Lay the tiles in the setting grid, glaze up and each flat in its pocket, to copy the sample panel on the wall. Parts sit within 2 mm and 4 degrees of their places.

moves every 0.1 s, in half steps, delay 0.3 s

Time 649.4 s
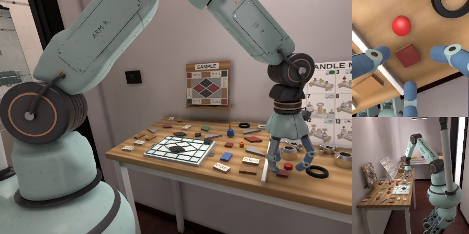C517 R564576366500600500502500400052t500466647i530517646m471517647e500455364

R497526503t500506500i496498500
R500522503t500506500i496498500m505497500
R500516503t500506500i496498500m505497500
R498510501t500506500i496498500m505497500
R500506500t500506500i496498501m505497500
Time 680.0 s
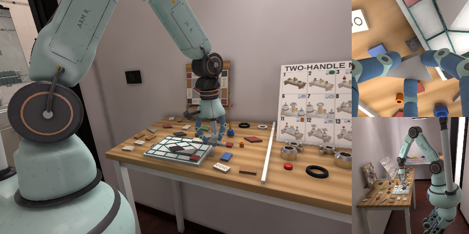C517 R520571403501600500498500600029t500479646i519511646m479513646e473439379

R401500532500494503500
R404504530501494502500
R410510527501494502500
R433516520501494502500i488498496
R458520515
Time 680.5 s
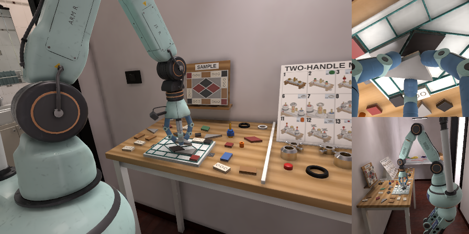C517 R493571411501600500491500600029t500479646i519511646m479513646e459434380

R480516507
hold
hold
hold
R501504502500502503500
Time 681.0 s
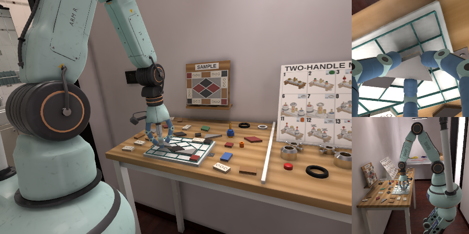C517 R477575416501600500488500599029t500479645i519512646m479513646e455434384

R503508503500504503500
R503508503
R501508502
R499512498
R499512498
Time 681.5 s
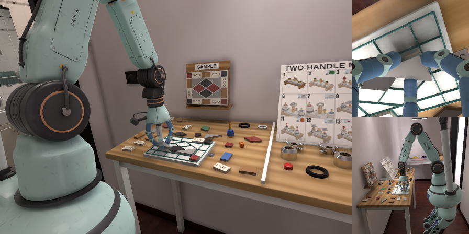C517 R477575416499600500489500599029t500479645i519512646m479513646e456435385

R500508500
hold
hold
Rt500505498i489498495m513493494
hold
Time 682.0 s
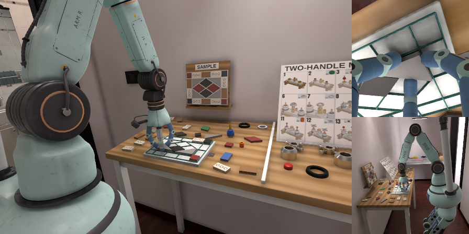C517 R477578416499600500489500599029t500479645i519512646m479513646e457436387

R502498499500496500500
R502496499502494499500
R502498499
R502502499
hold
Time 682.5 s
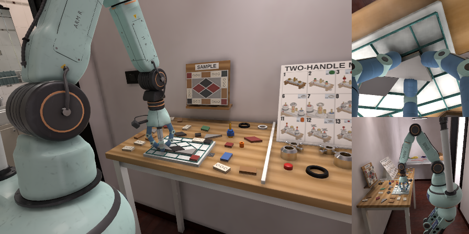C517 R477578416499600500487500599029t500479646i519511645m479513646e457436387

hold
hold
R498498501501496502500
R498498501503492503500
hold
R500502500501498502500
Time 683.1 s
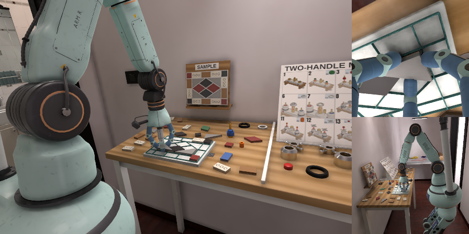C517 R477578416500600501487499599029t500479645i519512645m479512646e457436386

hold
hold
hold
Rt500503499i495498498m507497497
Rt500501500i499500500m501500500
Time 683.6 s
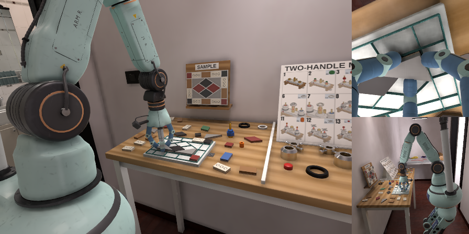C517 R477578416498600502483497599030t500479645i519512645m478512646e458436386

Rt500498500i502501500m498501500
Rt500496500i503502500m497502500
hold
Ri501501500m499500500
Rt500497500i502500500
Rt500497501i502500501
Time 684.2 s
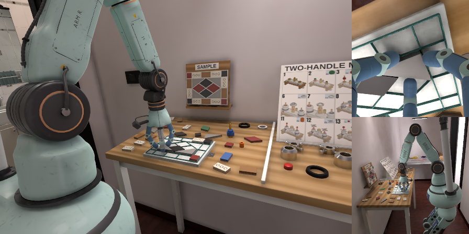C517 R477578416498600502483497599035t500476646i521514646m476514646e458436386

Ri503500501m500501500
hold
Rt500499500
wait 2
R491482508500492500500t500501500m501499500
R483466517500484500500t500501500
R474468525500476497500
R465478533500468497500
R460488537500466500500
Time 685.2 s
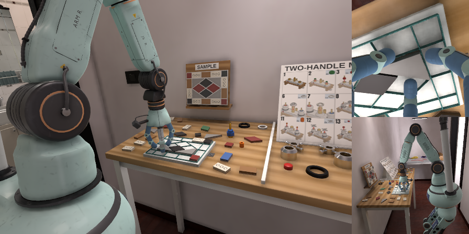C517 R476576417498600502481497598041t500471646i525514646m475515646e456435385

R459494538500466500500
R457498539499466498500
R459500538499466498500
R460502540500466500500
R460504540500466500500
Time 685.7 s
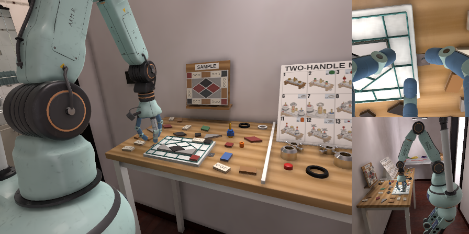C517 R467571425499600502454498589040t500472646i525514646m476514646e450433384

R459510538500466500500
R462516535500466500500
R471526528500472500500
R482530518500480500500
R491520508500488500500
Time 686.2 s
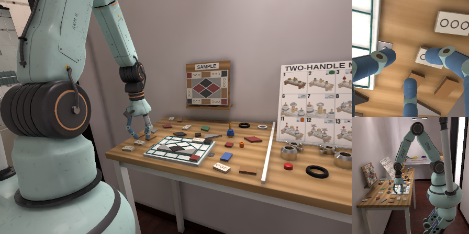C517 R456572436500600500428500569040t500472646i525514646m476514646e447436391

hold
hold
hold
R502504499
R502510499501498502500
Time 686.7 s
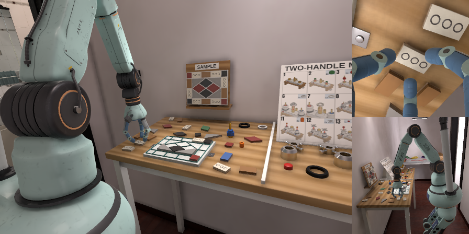C517 R452577440500600500417500556040t500472646i525514646m476514646e446440397

R502516499
R502518499500498500500
R500516500
R500510500
hold
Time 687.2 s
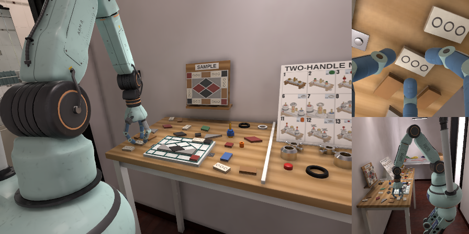C517 R452579440499600500417499556040t500472646i525514646m476514646e446440398

hold
hold
Rt500505500i496498500m504498500
hold
Rt500505500i496498500
Rt500505500i496498500m504498500
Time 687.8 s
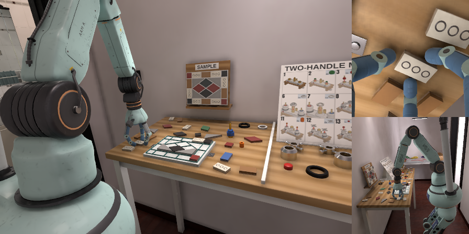C517 R452582440500600500417500555040t500472646i525514646m476514646e447442400

Rt500505500i496498500
Rt500501500i499500500m500499500
Rt500503499i495497498m505497498
Rt500506496i490494495m510495495
Rt500509496i487493494m513493494
hold
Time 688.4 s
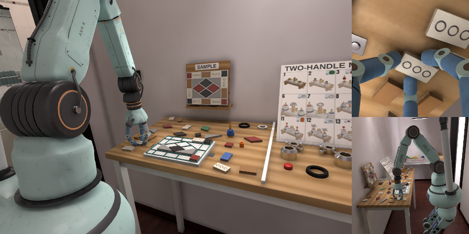C517 R452581440500600500417500555029t500479647i520512647m480512647e447442400

Rm511494495
Rm511495495
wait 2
R506478498500508500500
R513458494500518500500
R526454488500526500500
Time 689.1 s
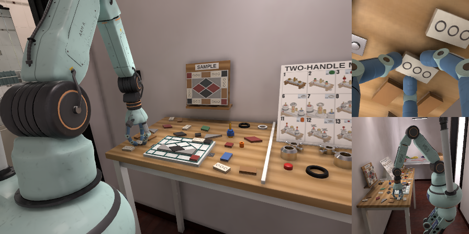C517 R452582440500600500417500555026t500481646i519511646m481511646e447442400

R538462483500532500500
R547476478500534500500
R553486476498536501500
R554492474497536500500
R554496474499534498500
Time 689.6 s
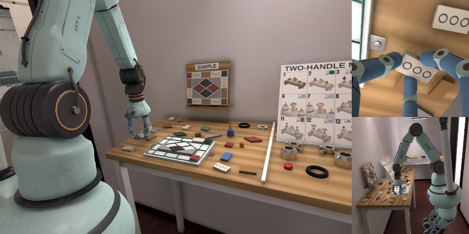C517 R458573437500600501428499570026t500481646i519511646m481511646e447437392

R556498473499534498500
R556500473500534500500
R554500474500536500500
R556500473499536498500
R557500475499534498500
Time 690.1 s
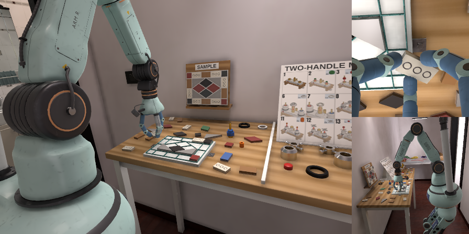C517 R472570430500600500455500589026t500481646i519511646m481511646e452435387

R557500475500534500500
R554500474500534500500
R554500474499536498500
R556500473499536498500i487495494m512496495
R556500473499534498500
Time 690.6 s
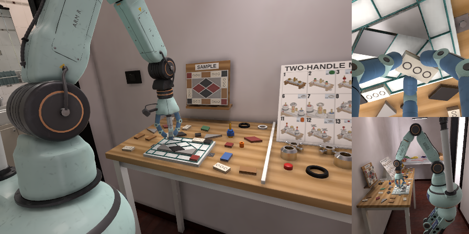C517 R487571423499600500486500599026t500481646i519511646m481511646e458436385

R554500474499534498500
R554502474499534498500
R556504476502536499500
R553508476502534499500
R543516479499528498500
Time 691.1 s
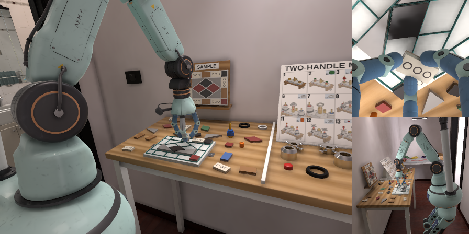C517 R502571416499600500520500598026t500481646i519511646m481511646e464437383

R531522484499522498500
R518516493500512500500
hold
hold
R499500498
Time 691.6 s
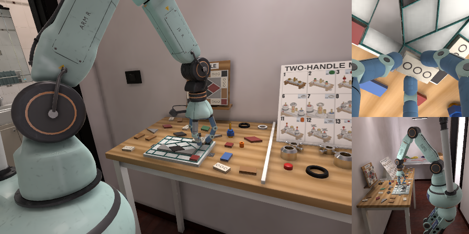C517 R515574410500600500547500588026t500481646i519511646m481511646e472441383

hold
R499504498499500498500
R497506497
R499508498
R500508500
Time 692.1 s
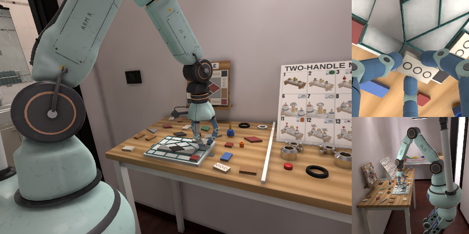C517 R515575410500600500548500588026t500481646i519511646m481511646e473441383

R500510500
R500512500
R500508500
hold
hold
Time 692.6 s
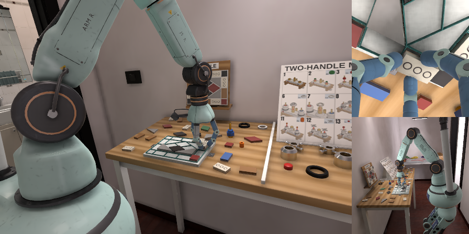C517 R515577410500600499548500588026t500481646i519511646m481511646e474442384

Rt500503499i493497498m506498498
Rt500499500i500499500m501500500
Rt500498500i502501500m498501500
Rt500496500i503502500m497502500
hold
Rt500498500
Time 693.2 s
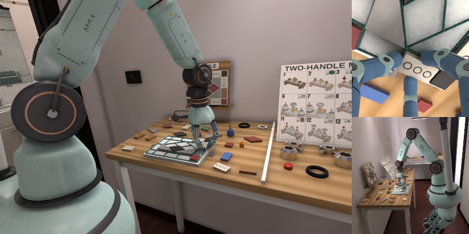C517 R515578410500600499548500588027t500480646i520511647m481511646e475443385

Rt500498500
Rt500498500
Rt500498501
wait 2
R506488500500508500500t500492500i507504500m493504501
R513476502500518500500
R520476504502526499500m494503500
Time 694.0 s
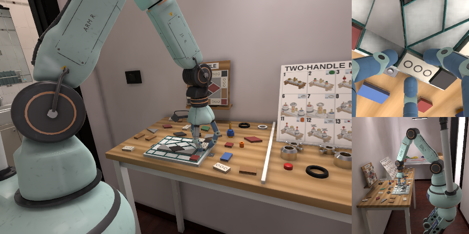C517 R515578410500600499548500588036t500474647i523513647m478513646e475443385

R524482506501532502500
R528488508501536502500t500499500
R529494506500536500500
R529496506500536500500
R531496508500536500500
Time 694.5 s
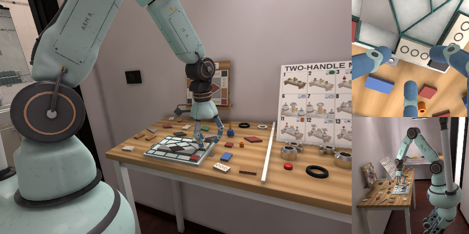C517 R519573411500600500563500577051t500466647i529517647m471517647e474442383

R531498508500536500500
R529500506500536500500
R531502508502538499500
R529502506502536499500
R529504506500536500500
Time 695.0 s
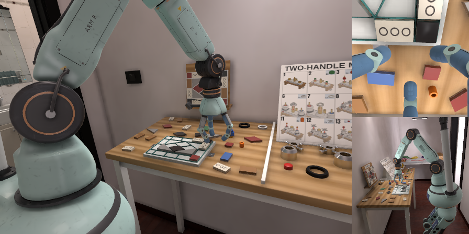C517 R527572413500600500586500552052t500466647i530517647m471517646e478444384

R531506508500536500500
R529510506501536502500
R526512506501534502500
R520518504500530500500
R514522504502526499500
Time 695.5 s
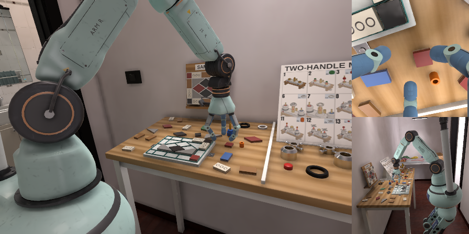C517 R535573415500600500598500519052t500466647i530517647m471517646e482448385

R507516502502516499500
R503504500
hold
hold
R498510501499498498500t500505500i495497500m504498500
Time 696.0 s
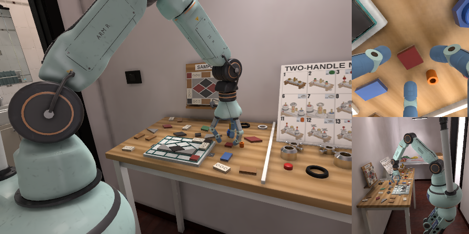C517 R540577416500600500600500493052t500466647i530517647m471517646e487453387

R498518501497496500500
R500518500t500505500i495497500m504498500
R502514499t500505500i495497500m504498500
R500510500t500505500i495497500m504498500
R500506500t500505500i495497500m504497500
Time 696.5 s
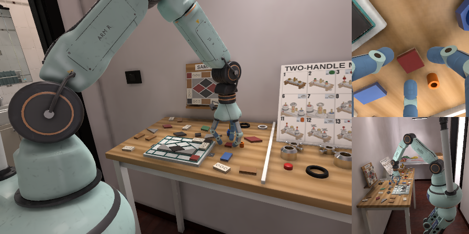C517 R540580416500600499600500495044t500470647i526515647m474515646e487454388

Rt500505500i495497500m504497500
Rt500505500i495497500m504497500
Rt500503500i495497500m504498500
Rt500500499i495497500m499500500
Rt500505498i495497498m505497498
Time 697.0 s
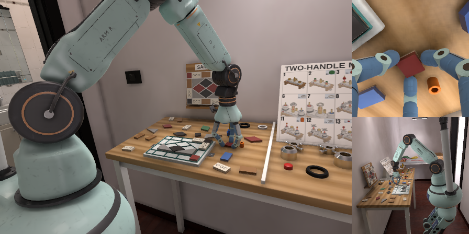C517 R540581416500600499600500495030t500477647i519511647m479512647e489455388

R500502500t500509497i491495495m510494496
Rt500509497m511494495
Ri494497496
R498496501t500507497m509493496
R493474504
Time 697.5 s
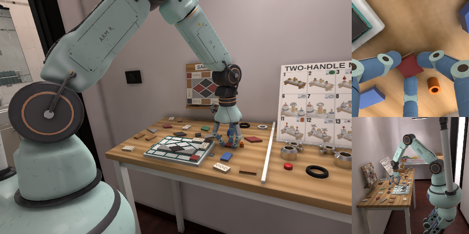C517 R540581416500600499600500495025t500479647i515509646m480512647e489455388

R479454510m508492496
R451450523502498499500
R422460535500496500500
R409476544t500508497i493496497m509492495
R401490548501498502500t500509496i492496496m511491494
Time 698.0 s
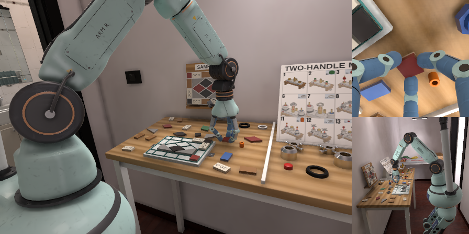C517 R537575417500600500600500495025t500480646i515509646m480512647e485452387

R402498545501496502500t500510496i491495496m512490494
R400500546
R399502548500498503500
R400500546501496502500m512490494
R403504547501496502500
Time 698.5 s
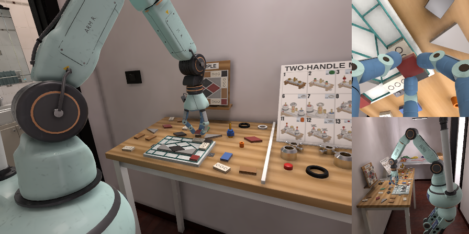C517 R511571429501600500600499499024t500480646i515508645m480512646e470443389

R412508542
R432518532500498503500
R456522522
R478516511i492496496m511489493
hold
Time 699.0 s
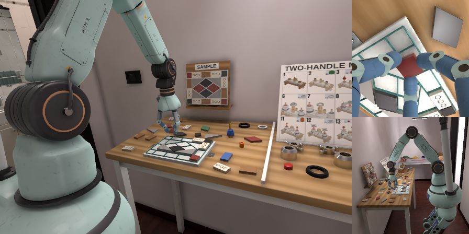C517 R486572441501600500600499501024t500480646i514508646m480512646e459441394

hold
hold
R506502500501496502500
R506506500501492502500
R506508500
